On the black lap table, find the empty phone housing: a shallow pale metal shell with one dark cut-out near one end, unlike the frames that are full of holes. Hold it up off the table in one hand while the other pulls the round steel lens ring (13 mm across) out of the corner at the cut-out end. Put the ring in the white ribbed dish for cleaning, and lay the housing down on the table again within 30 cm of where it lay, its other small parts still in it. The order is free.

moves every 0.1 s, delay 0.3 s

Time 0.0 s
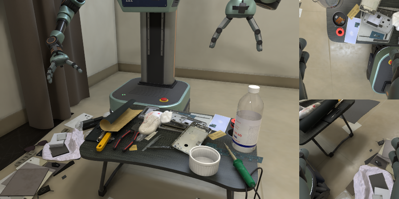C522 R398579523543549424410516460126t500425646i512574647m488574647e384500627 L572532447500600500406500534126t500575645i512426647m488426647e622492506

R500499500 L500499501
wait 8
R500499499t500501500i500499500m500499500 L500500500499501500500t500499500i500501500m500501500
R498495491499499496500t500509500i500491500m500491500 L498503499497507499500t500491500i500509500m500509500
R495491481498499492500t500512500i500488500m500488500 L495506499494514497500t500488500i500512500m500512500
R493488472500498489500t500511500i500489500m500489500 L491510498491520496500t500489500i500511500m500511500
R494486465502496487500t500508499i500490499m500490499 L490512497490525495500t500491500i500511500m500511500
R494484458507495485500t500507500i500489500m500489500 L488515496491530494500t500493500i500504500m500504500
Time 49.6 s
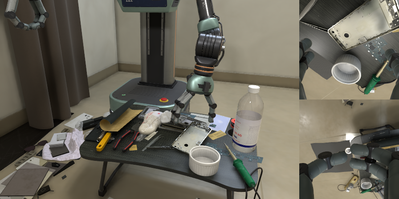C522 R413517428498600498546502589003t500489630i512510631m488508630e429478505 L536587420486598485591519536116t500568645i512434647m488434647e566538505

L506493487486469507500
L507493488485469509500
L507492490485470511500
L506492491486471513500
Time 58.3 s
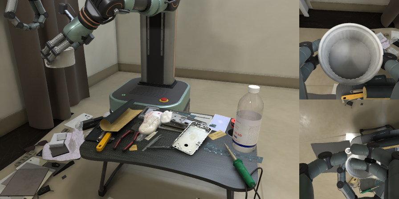C522 R413517428498600498546502589003t500489630i512510631m488508630e429478505 L432535426430565529537499593080t500551645i512454647m488454647e514493478

hold
L502499502
hold
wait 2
R511503501501498499500
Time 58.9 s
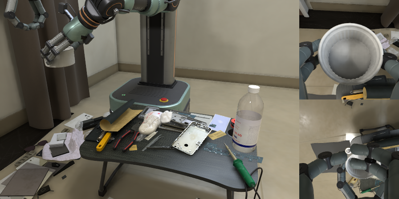C522 R413517428498600498546502589003t500489630i512510631m488508630e429478505 L432535426430565528537499593080t500551645i512454647m488454647e514494478

R522506500501496499500
R529508500501495499500
R529510500500495499500
R527511501500496498500
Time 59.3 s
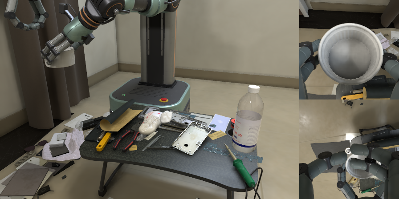C522 R415519427499600499544501590003t500489630i512510631m488508630e430478504 L432535426430565528537499593080t500551645i512454647m488454647e514494478

R525513501501496498500
R516515501
R509518502
R502516503
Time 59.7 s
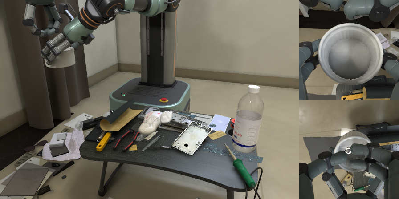C522 R426523427501600500538500592003t500489630i512510631m488508630e436482504 L432535426430565528537499593080t500551645i512454647m488454647e514494478

R501510502
R500505501
R500501501
hold
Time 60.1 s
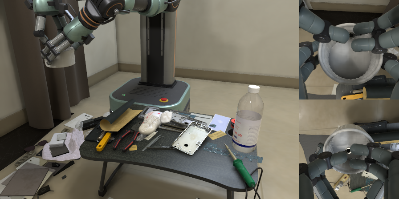C522 R430530427502600501537499593003t500489630i512510631m488508630e437485505 L432535426430565528537499593080t500551645i512454647m488454647e514494478

hold
Rt500501500i500498499
Rt500501500i500499500
Rt500498500i500502500m500502500
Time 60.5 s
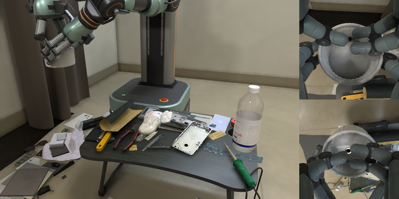C522 R430531427502600501537499593003t500489630i512510631m488508630e437485505 L432535426430565528537499593080t500551645i512454647m488454647e514494478

Rt500497500i500503500m500503500
Rt500495500i500505500m500505500
Rt500490499i500511499m500512500
hold
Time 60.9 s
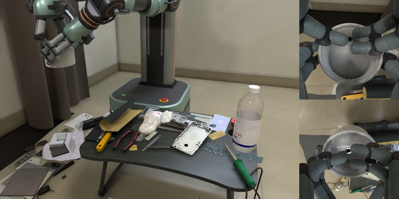C522 R430531427502600501537499593005t500487630i512511631m488509630e437485505 L432535426430565528537499593080t500551645i512454647m488454647e514494478

Rt500494500m500508501
Rt500498500i500503500m500504501
hold
hold
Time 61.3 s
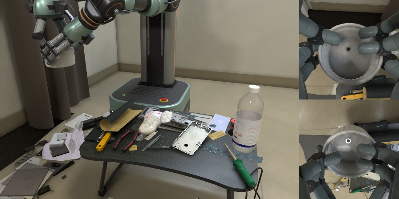C522 R430531427502600501537499593024t500478630i512520631m488519630e437485505 L432535426430565528537499593080t500551645i512454647m488454647e514494478

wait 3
R499488502t500492501i500507500m500508500
R496477502t500487503i500516506m500516506
R488475503499502501500t500483510i500521515m500522515
R480481504499503501500t500480515i500517514
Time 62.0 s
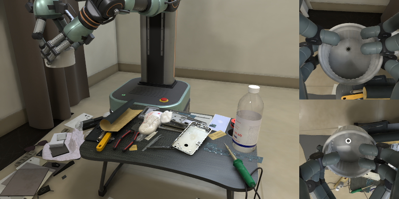C522 R430530427502600501537499593028t500477630i512522631m488522631e437484505 L432535426430565528537499593080t500551645i512454647m488454647e514494478

R474486504500504501500
R471488503500505501500i500506503m500506503
R473491504499505502500
R476492504499504502500i500503501m500503501
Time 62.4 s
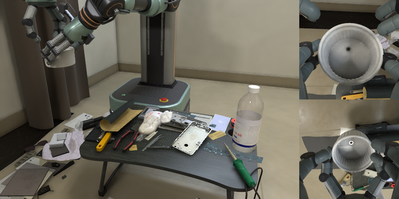C522 R421521427500600500541500591074t500453645i512544645m488544645e433481504 L432535426430565528537499593080t500551645i512454647m488454647e514494478

R481493503499503501500t500499499
R484494503500503501500
R491496503
hold
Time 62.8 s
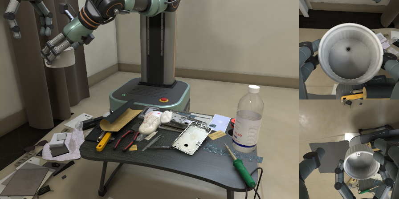C522 R411518428499600499546502589079t500452646i512547647m488548647e428478505 L432535426430565528537499593080t500551645i512454647m488454647e514494478

L502498502
hold
hold
hold
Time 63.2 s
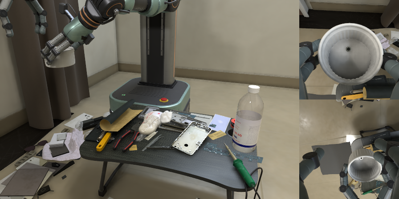C522 R409518428498600499547501588080t500451646i512548647m488548647e427477505 L433535426430565528537499593080t500551645i512454647m488454647e514494478

hold
hold
R501499502
hold
R501499502
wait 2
Rt500492500i500508500m500508500 L510504495500495500500
Rt500487500i500517500m500517500 L521510488500489501500
Rt500476500i500523500m500523500 L532517483500484501500
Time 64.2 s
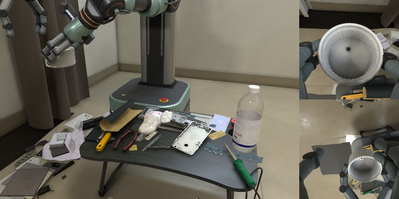C522 R409518428498600499547501588080t500451646i512548647m488548647e427477505 L433535426430565528537499593080t500551645i512454647m488454647e514494478

Ri500516501m500516501 L538520482499481502500
Ri500511500m500511500 L542522484499480501500
Ri500505500m500505500 L546524485500478500500
Rt500498499i500503499 L545522487500478500500
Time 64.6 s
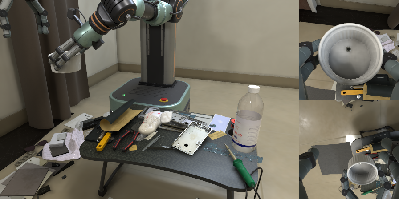C522 R410518428498600499547501588122t500430646i512569647m488569647e427477505 L443541418425564513517500599080t500551645i512454647m488454647e522511483

Rt500499500 L545523489500478500500
L547523489499478500500
L546522489499478500500
L547522490500478500500
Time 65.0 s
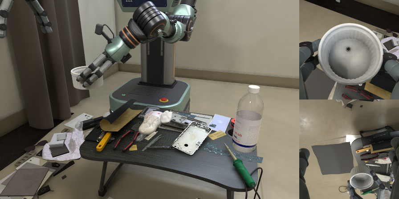C522 R409518428498600499547501588126t500426645i512573647m488574647e427477505 L460550413424564492489500599080t500551645i512454647m488454647e534527492

L546521491500478500500
L547521490500478500500
L548522490500478500500
L547520490500479500500
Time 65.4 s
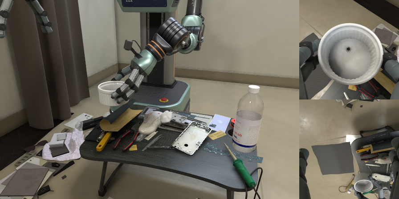C522 R410518428498600499547501588126t500425646i512574646m488574647e427477505 L482561406432564465455500589080t500551645i512454647m488454647e547536501

L547520490500479500500
L548519490499479500500
L547519491499480500500
L547519492500480500500
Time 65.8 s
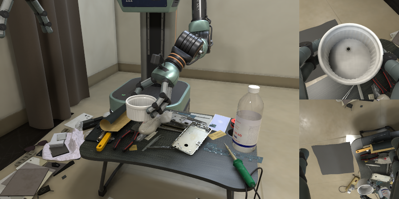C522 R410518428498600499547501588126t500425646i512574646m488574647e427477505 L500569402444565448432500574080t500551645i512454647m488454647e559540508

L549519492500479500500
L548518492499480500500
L547519494500481499500
L537525496500484499500
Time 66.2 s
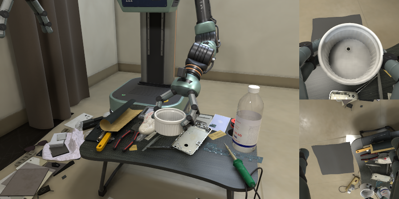C522 R410518428498600499547501588126t500425646i512574646m488574647e427477505 L523579397463564433412499548080t500551645i512454647m488454647e567541513

L526530498500488500500
L514533499500494500500
L506532500
L501528501
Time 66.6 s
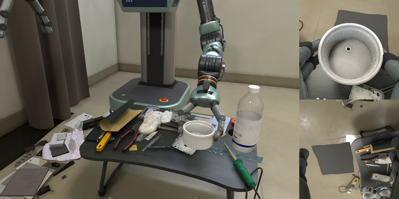C522 R410518428498600499547501588126t500425646i512574646m488574647e427477505 L539590394479564426404500527080t500551645i512454647m488454647e570541514

L500524502500499500500
L499516501
L499510500
L500505500
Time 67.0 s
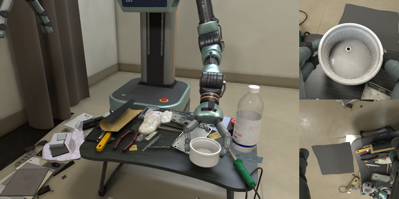C522 R410518428498600499547502588126t500425646i512574646m488574647e427477505 L541603394481564426403500525080t500551645i512454647m488454647e567541512

hold
hold
hold
hold
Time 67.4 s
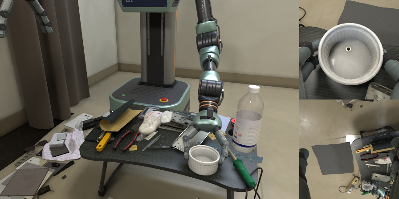C522 R410518428498600499547502588126t500425646i512574646m488574647e427477505 L541606394481564426403500524080t500551645i512454647m488454647e566541511

hold
L499498500
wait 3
L500499500t500489501i500509500m500509500
Lt500501500i500501500m500501500
Lt500501500i500498500m500498500
Lt500502500i500497500m500497500
Lt500503500i500496500m500496500
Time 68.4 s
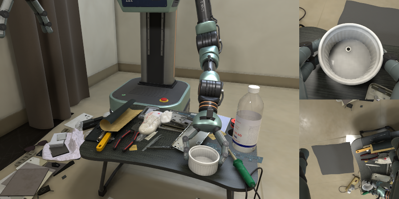C522 R410518428498600499547502588126t500425646i512574646m488574647e427477505 L541606394481564426403500524083t500553645i512453647m488454647e565541511

Lt500506500i500491500m500491500
Lt500512500i500484500m500484500
Lt500509500i500485500m500484500
Lt500508500
hold
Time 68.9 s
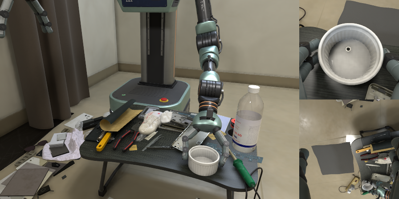C522 R410518428498600499547501588126t500425646i512574646m488574647e427477505 L541606394481564426403500524098t500560645i512444647m488445647e565541511

Lm500499500
hold
hold
hold
